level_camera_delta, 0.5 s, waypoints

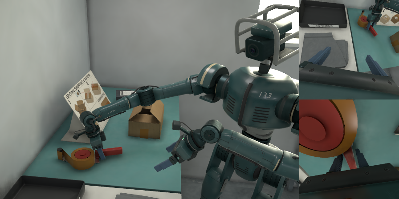R -203 793 1095, 27 96 7, -24 0 97, 40. L 72 578 786, -66 70 27, 38 0 93, 110. Base. Camera 816, 1 41 91, 100 -3 0

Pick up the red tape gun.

R500500500500500500460
